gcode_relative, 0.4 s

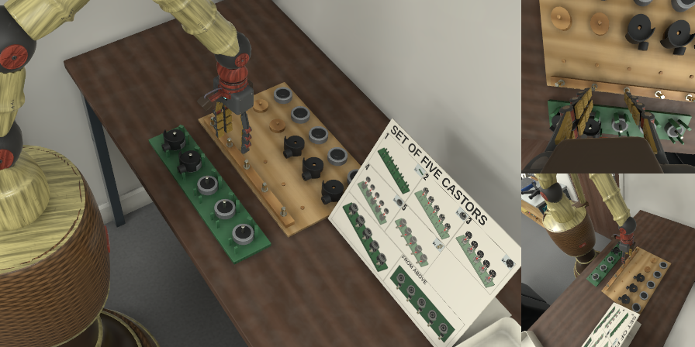R 541 190 89, -2 0 -100, 46 -89 0, 68. Base. Camera 314 -1071 1491, 14 62 -77, 97 -23 -1

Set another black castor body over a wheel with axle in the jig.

G91 G1 X93.4 Y-1.2 Z-0.5 A0.2 B-0.3 C-0.2 S67.5
